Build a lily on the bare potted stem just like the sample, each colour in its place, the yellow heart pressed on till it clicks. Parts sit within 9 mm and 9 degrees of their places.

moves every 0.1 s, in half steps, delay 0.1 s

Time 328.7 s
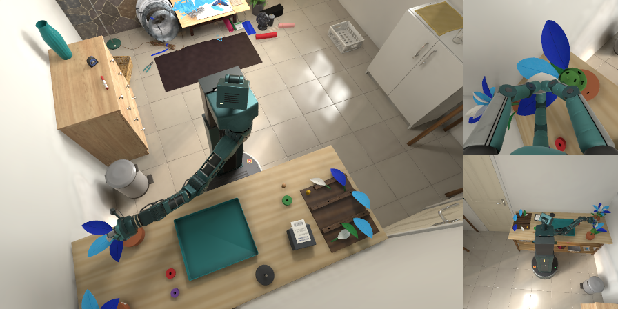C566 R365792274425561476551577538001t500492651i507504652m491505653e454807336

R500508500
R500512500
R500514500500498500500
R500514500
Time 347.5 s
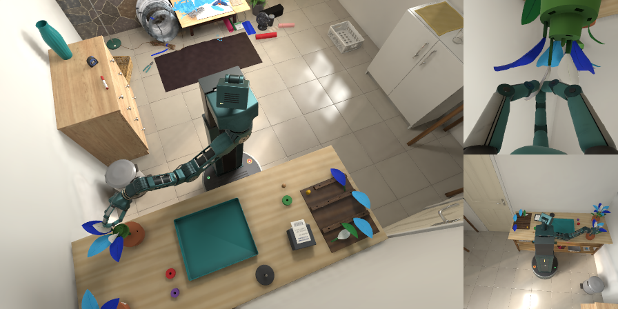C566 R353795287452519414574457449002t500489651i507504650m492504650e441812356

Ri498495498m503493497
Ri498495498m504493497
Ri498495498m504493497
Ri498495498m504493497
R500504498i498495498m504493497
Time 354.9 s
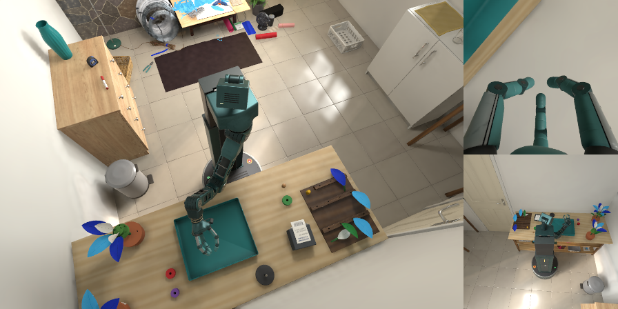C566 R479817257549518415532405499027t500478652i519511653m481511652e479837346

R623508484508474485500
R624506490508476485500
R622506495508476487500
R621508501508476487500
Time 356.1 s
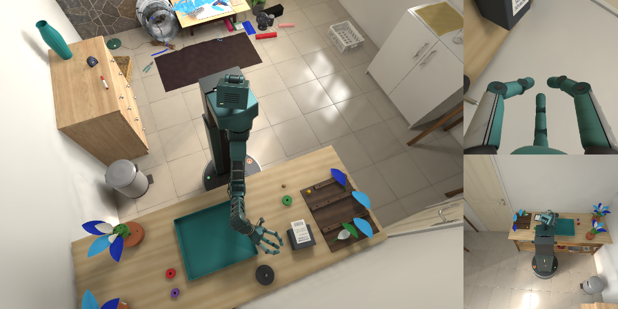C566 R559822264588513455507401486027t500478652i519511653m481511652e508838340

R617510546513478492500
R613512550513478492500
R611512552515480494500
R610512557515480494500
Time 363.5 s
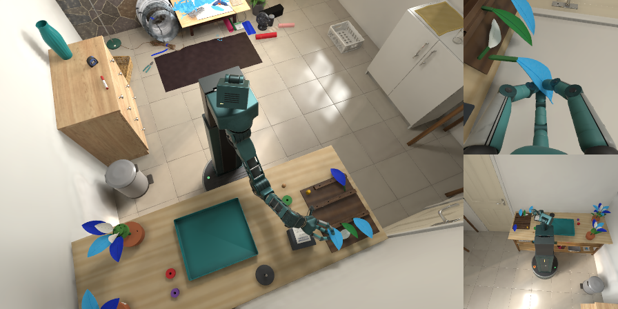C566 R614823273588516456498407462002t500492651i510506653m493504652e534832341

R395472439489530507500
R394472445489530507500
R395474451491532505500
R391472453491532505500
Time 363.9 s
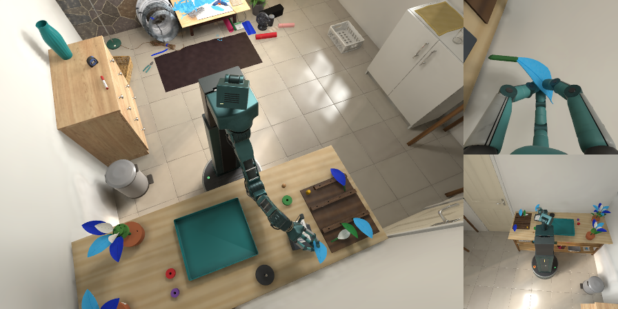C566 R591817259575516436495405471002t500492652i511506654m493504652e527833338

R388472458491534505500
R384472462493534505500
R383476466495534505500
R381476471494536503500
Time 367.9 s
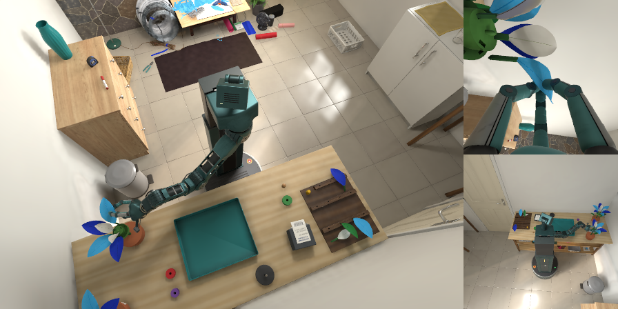C566 R356798301400508495491410542002t500492652i510506654m493504652e452817346

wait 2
R500498500
hold
R502500498498500500500
R504502498498502502500
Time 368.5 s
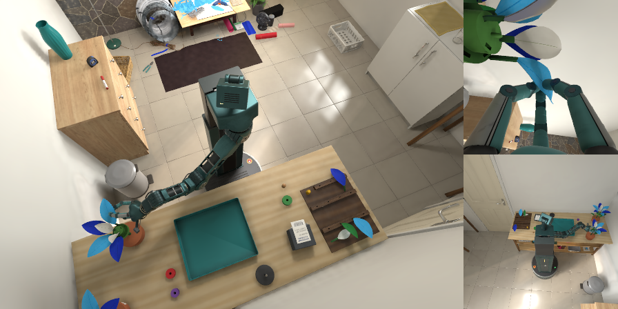C566 R356800301400508495491410542002t500492652i510506654m493504652e452818347

R502504498498502502500
R500506498
R498508500
R498510500
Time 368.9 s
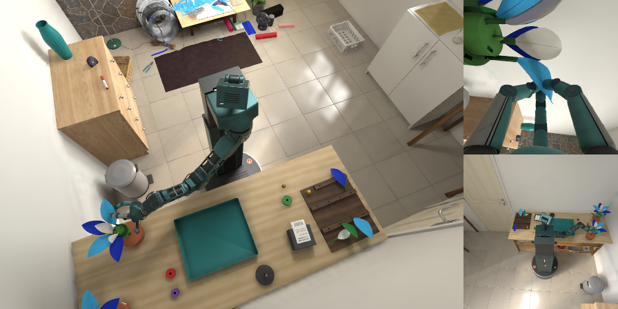C566 R356801300400507496492410543002t500492652i510506654m493504652e453819347

R498512500
R500514500
R502516500
R502516500
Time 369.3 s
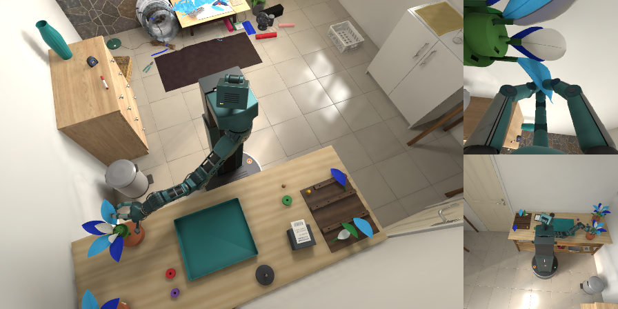C566 R356803300400507496492410543002t500492652i510506654m493504652e453820347

R502516500
R500512500
R500508500
hold
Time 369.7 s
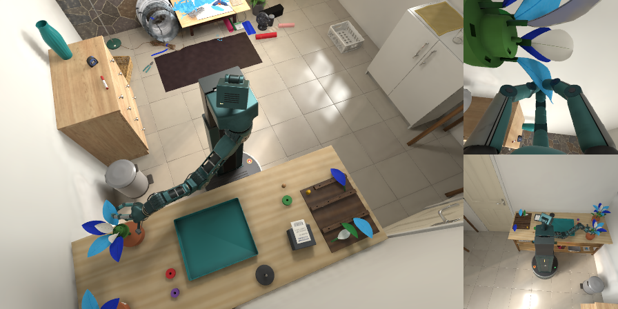C566 R356806300400507496492410543002t500492652i510506654m493504652e454821348

hold
hold
Rt500504497i488493493m509495494
Rt500497499i496498496m500500497
Rt500489500i505503498m491505499
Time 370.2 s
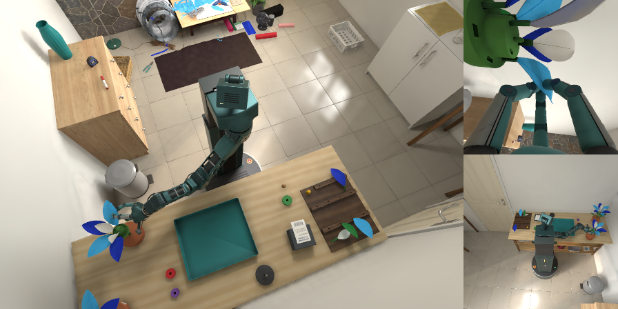C566 R356807300400507496492410543003t500491651i511506653m493504652e454821348

Rt500486501i509505499m488507500
Rt500487502i509505500m487508502
Rt500494501m492505501
Ri502501500m497502500
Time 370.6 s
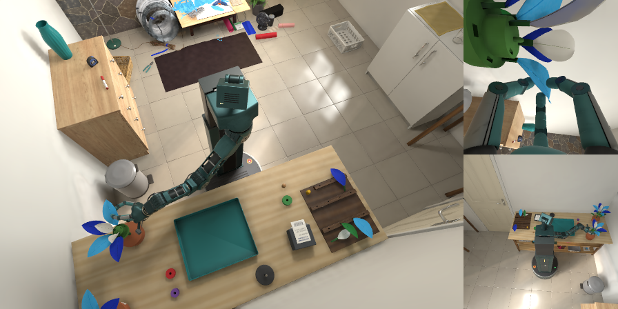C566 R356807300400507496492410543028t500477652i519511652m481511652e454821348

hold
R512498500m501500500
R532496502
R552496497
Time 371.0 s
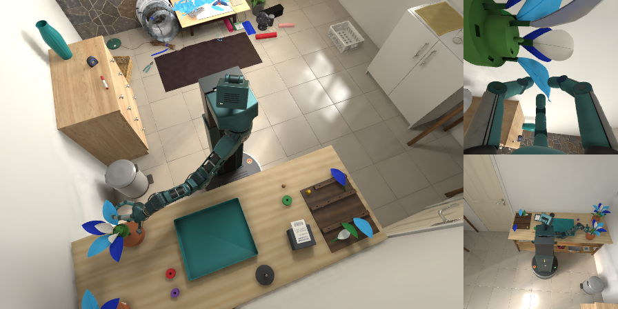C566 R359806300400507496492410543029t500477652i519511652m480511652e455823348

R563496490498500500500
R574496479496500497500
R588496465493500495500
R601498457491500493500
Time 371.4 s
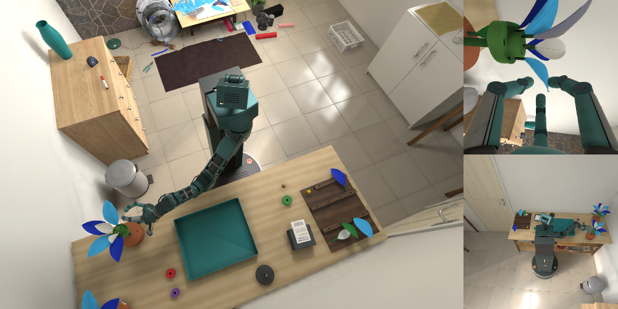C566 R375806296401509495490412546029t500477652i519511652m481511652e463827345

R613500455489500493500
R620500459487500492500
R622502464487500490500
R623504470487500490500
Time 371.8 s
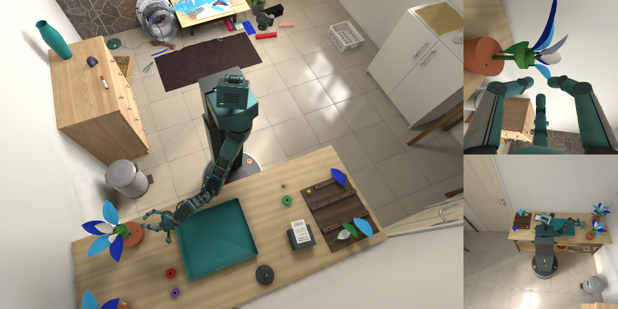C566 R400806287401515493484417553029t500477652i519511652m481511652e476831340

R626504474487500490500
R626504474485500490500
R625506472483498490500
R624506472483498490500
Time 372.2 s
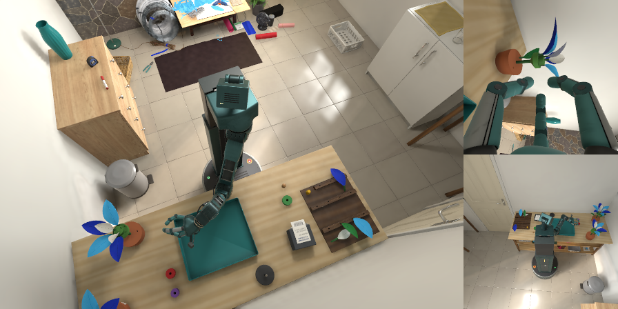C566 R428807281403521490477425562029t500477652i519511652m481511652e490834337

R624508472483498492500
R623508470481496492500
R623506470479494493500
R623504470479492493500
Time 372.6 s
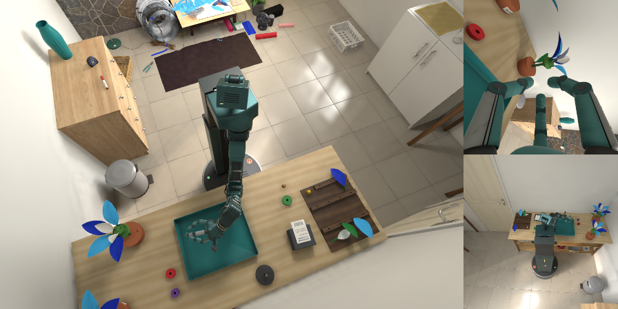C566 R454809275405525484471436572029t500477652i519511652m481511652e505835337

R623506470481492492500
R625506472479490493500
R624504474479488493500
R624504478479488493500
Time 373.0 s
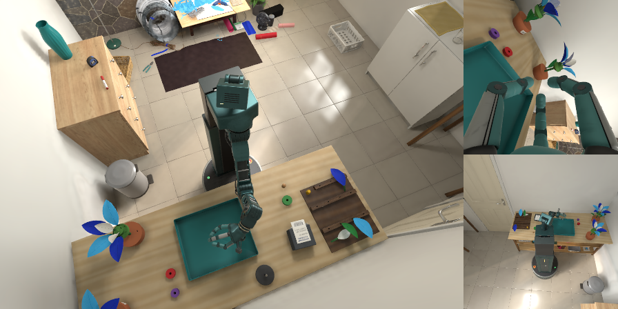C566 R481810269408528473462450578029t500477652i519511652m481511652e519836339

R627504482479486493500
R627504486479486493500
R626504490479484491500
R627504496479482491500
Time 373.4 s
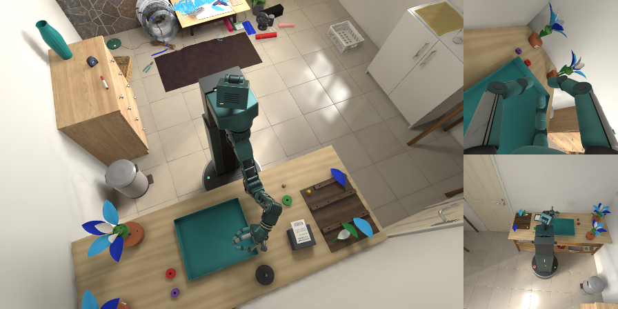C566 R509811265413528459452465580029t500477652i519511652m481511652e531836344

R627504502481482490500
R626502508482482488500
R625502514482480488500
R621504519482480488500
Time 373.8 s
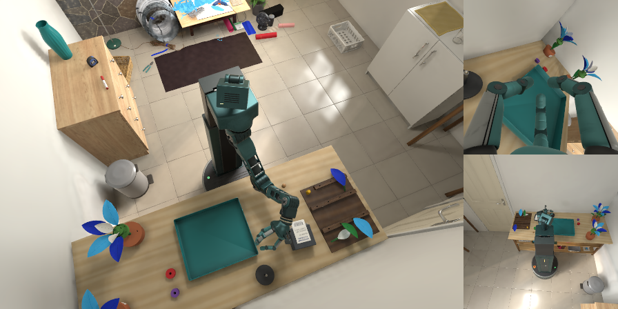C566 R537811266422528444439481577029t500477652i519511652m481511652e541837350

R616506524484480488500
R604504527486482488500
R592502527489482489500
R578502524491484489500
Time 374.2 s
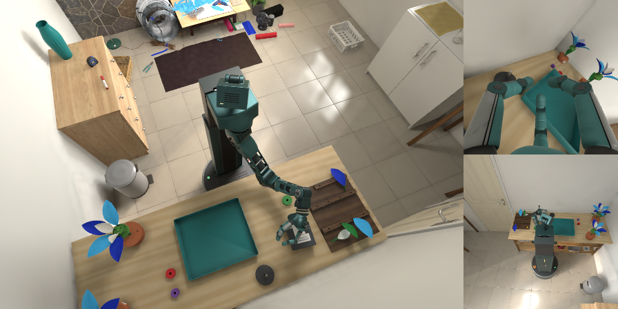C566 R560812272433528431427495569029t500477652i519511652m481511652e548837357

R566504524493486491500
R555502521495490493500
R542502517495492495500
R528500511496494497500
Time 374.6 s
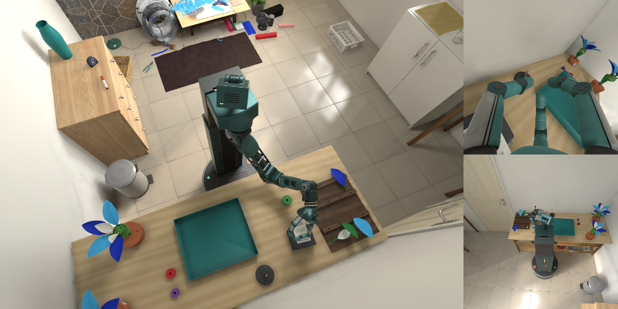C566 R573813276440528425422502563029t500477652i519511652m481511652e551837361

hold
R502500502
hold
hold
B500500499
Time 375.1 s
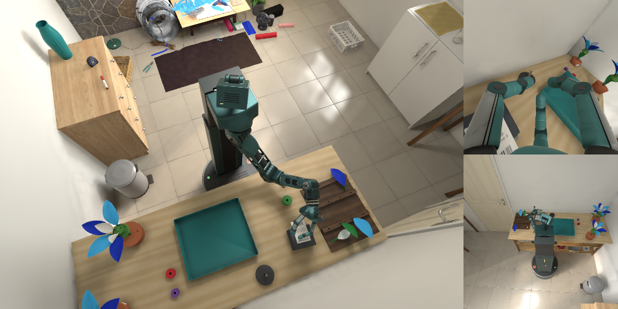C566 R574813277442528424421503561029t500477652i519511652m481511652e551837362

B499500495
B497500489
B495500482
R498498500 B494500476
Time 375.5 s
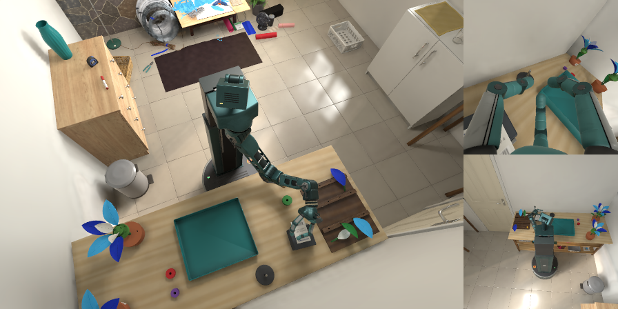C566 R570813276439528425423503564029t500477652i519511652m481511652e549837362

R498498498 B493500471
R498500498 B492500466
B490500461
R498500500 B489500455
